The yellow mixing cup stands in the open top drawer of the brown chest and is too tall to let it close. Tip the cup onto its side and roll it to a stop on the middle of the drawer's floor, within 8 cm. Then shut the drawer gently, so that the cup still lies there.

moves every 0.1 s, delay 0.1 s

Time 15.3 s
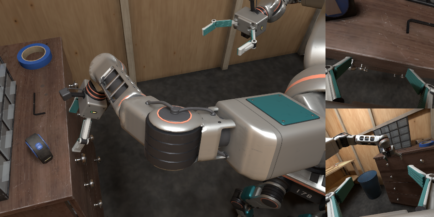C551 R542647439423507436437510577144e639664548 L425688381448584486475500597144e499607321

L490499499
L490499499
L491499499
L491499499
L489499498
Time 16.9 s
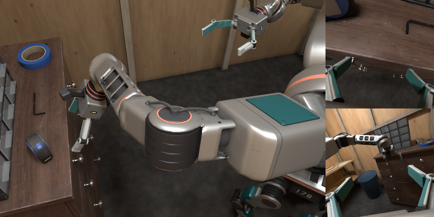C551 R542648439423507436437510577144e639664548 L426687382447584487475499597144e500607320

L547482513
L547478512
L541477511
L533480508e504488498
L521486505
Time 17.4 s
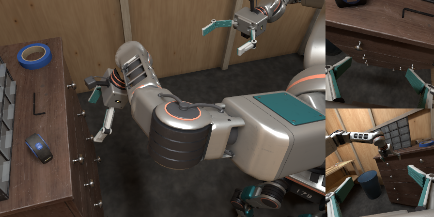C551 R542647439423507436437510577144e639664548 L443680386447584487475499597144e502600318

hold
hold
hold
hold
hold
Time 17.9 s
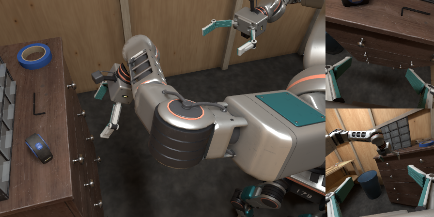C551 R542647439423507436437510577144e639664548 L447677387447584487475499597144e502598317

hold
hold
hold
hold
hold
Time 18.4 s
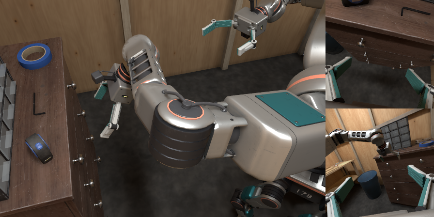C551 R542647439423507436437510577144e639664548 L447677387447584487475500597144e502598318

hold
hold
hold
hold
hold
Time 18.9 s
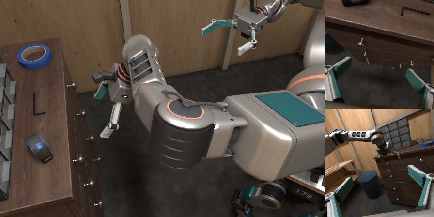C551 R542647439423507436437510577144e639664548 L447677387447584487475500597144e502598318

done
